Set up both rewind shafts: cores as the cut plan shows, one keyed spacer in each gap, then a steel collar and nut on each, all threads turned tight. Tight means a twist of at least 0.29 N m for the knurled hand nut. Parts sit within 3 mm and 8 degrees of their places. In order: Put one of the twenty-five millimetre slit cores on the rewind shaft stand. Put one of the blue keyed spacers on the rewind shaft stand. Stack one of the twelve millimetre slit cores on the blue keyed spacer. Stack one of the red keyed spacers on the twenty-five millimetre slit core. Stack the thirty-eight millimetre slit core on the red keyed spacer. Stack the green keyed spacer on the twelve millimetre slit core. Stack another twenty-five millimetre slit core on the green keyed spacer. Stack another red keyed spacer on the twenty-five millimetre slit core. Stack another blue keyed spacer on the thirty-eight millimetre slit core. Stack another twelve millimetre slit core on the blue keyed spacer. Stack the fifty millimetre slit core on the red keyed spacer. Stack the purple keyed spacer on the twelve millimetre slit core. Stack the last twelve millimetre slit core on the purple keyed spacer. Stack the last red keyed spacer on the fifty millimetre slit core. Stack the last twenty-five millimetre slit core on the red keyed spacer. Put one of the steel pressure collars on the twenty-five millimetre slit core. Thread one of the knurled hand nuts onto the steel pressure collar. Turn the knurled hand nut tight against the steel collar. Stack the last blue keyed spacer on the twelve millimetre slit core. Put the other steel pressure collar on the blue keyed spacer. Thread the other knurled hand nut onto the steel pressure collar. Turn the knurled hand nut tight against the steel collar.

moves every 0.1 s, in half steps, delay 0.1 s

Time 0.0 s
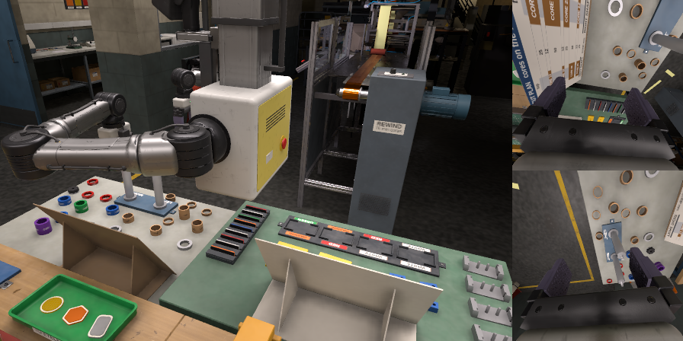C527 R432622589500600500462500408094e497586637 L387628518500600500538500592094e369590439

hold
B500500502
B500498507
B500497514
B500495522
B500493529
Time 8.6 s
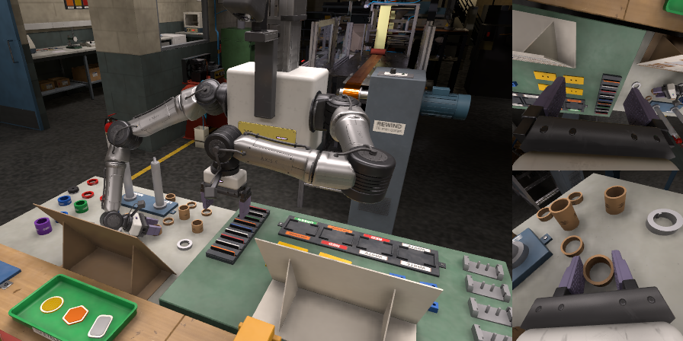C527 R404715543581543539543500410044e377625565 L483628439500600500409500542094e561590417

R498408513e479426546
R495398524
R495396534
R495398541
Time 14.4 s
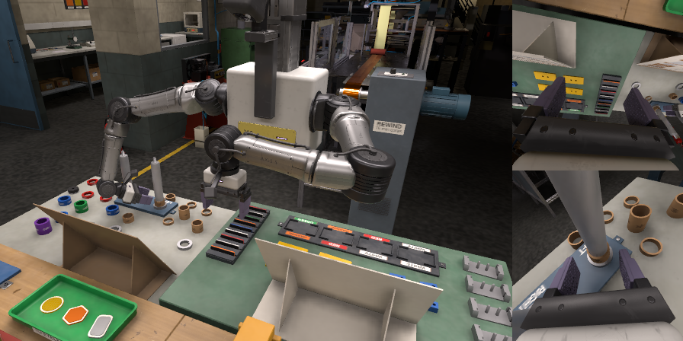C527 R385702580580547537542500409064e374606584 L483628439500600500409500542094e561590417

R439498492486538549500
R444504496487540552500
R445506497491540553500
R442504498495540551500
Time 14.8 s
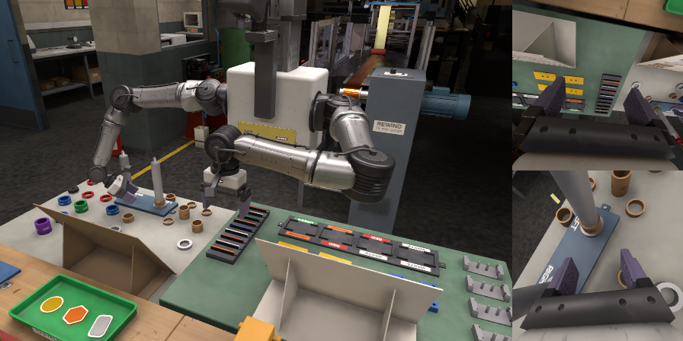C527 R371700578568572513518500402068e375596593 L483628439500600500409500542094e561590417

R438502500500540552500
R437502501501540553500
R436502503506540554500
R435504505510538551500
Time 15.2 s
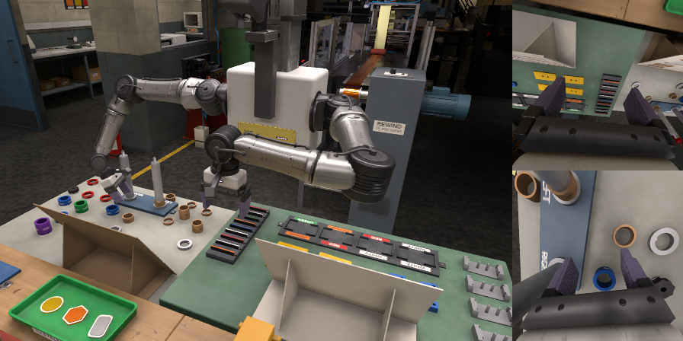C527 R359701578538592496489500401068e377588600 L483628439500600500409500542094e561590417

R435518505513536547500
R442534505513532539500
R464546501508520526500
R484550501503508512500
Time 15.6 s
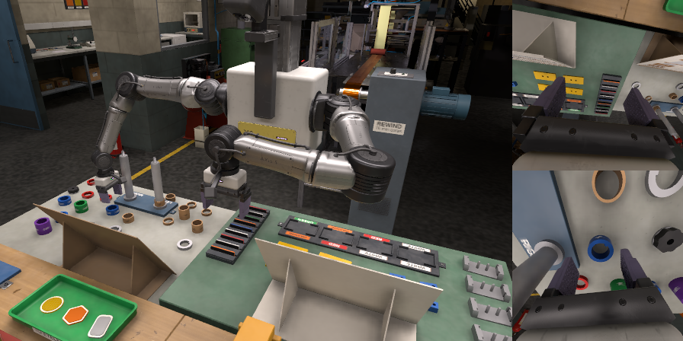C527 R346705578505600498464500407068e378587601 L483628439500600500409500542094e561590417

R496534502
R499514502
hold
hold
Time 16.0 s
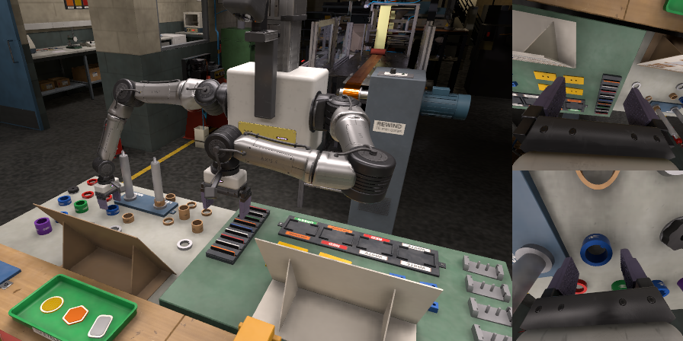C527 R344711578500600499461499408068e376592597 L483628439500600500409500542094e561590417

R502512501500500500497
R503524500
R503530500500502500500
R503528500
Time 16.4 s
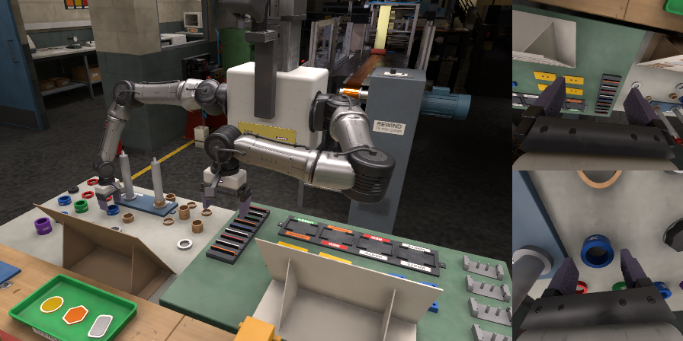C527 R344714579500600500461499408068e376594596 L483628439500600500409500542094e561590417

R502524501
R502520501500500500477
R502512501
R500506500
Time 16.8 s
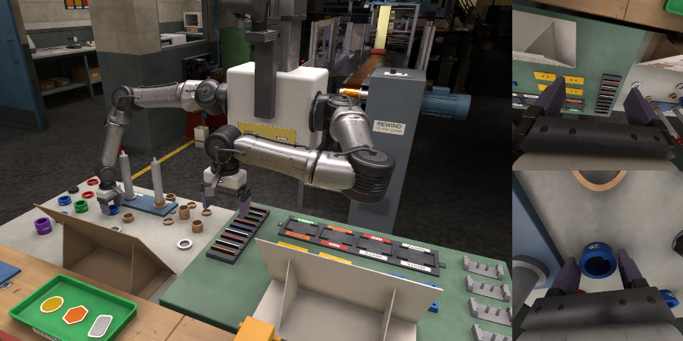C527 R344719579500600499460499408057e375598593 L483628439500600500409500542094e561590417

hold
R500496500
R501472498
R500438500500498500500
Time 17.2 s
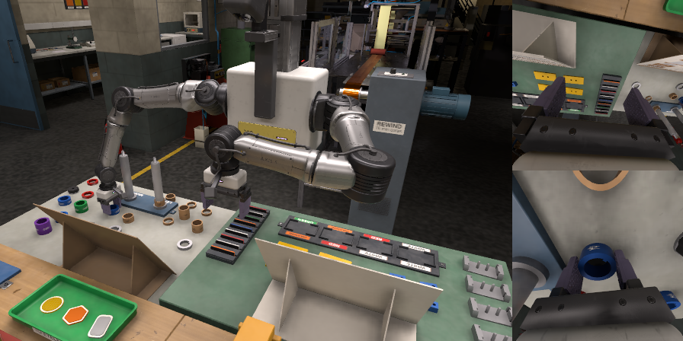C527 R345719579500600500460500408052e375598593 L483628439500600500409500542094e561590417

R499408504500486500500
R503392510501472498500
R508388513501456498500e538422570
R508386516500446500500
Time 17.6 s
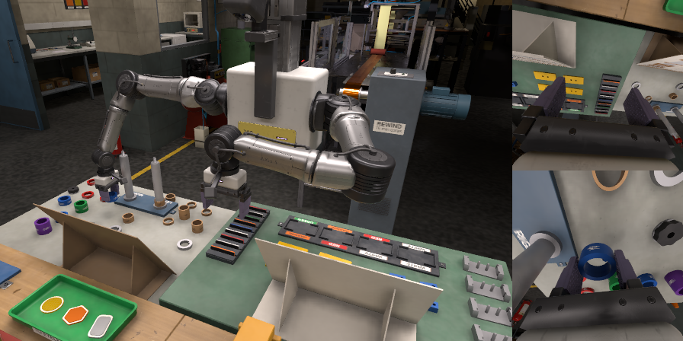C527 R345700580500600500473500404052e378585602 L483628439500600500409500542094e561590417

R510388517500440500500
R509388519500436500500
R510390517500434500500
R509394519500432497500
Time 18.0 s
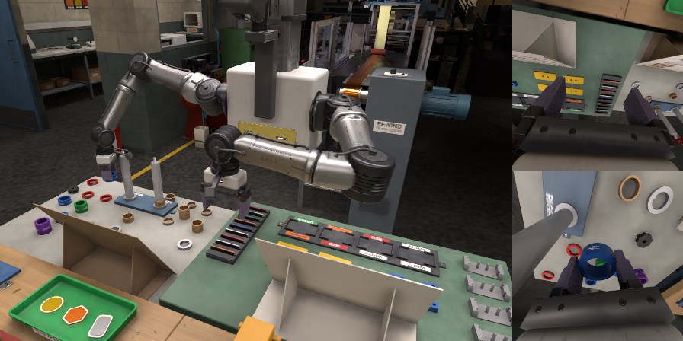C527 R347677583499600500515500401052e388571615 L483628439500600500409500542094e561590417

R510404520501432498500
R510414520500432500500
R512426521500432500500
R512438521500434497500e544482532
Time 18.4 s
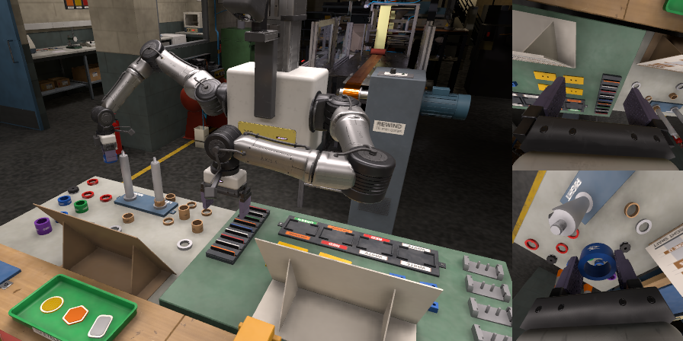C527 R349658587499600500559501419052e399560624 L483628439500600500409500542094e561590417

R510452520501434498500e537488527
R512466521500434500500e532494524
R512480524500432500500
R512492524500432500500
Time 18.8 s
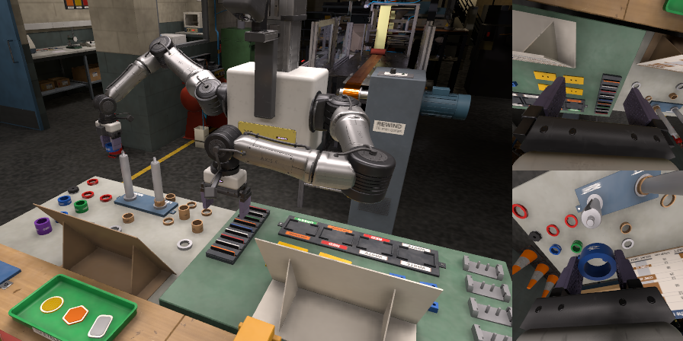C527 R351649592500600500589500455052e407557630 L483628439500600500409500542094e561590417

R511498525500434500500
R513502527500434500500
R516504529500434500500
R518510530500438500500
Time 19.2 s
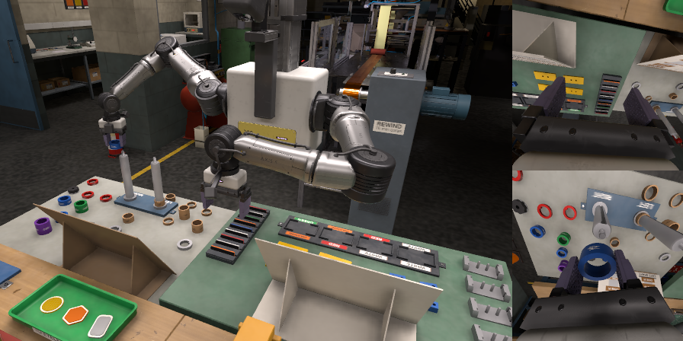C527 R354648597500600500600500501052e411557634 L483628439500600500409500542094e561590417

R514520528500452500500
R509528521500466500500
R505520511
R502508504500494500500
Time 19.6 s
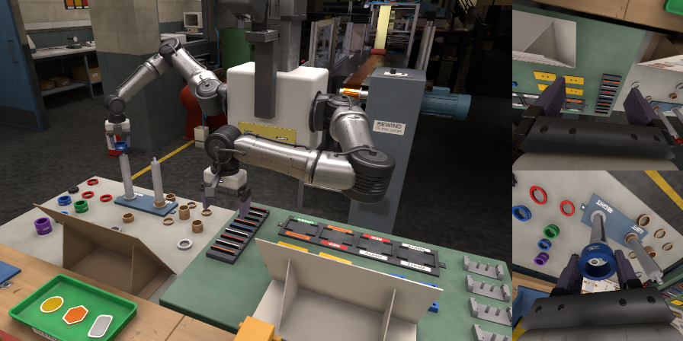C527 R356653602500600500595500532052e414559636 L483628439500600500409500542094e561590417

R500500500
hold
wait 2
R501512498500498500500
R502524497500494500500
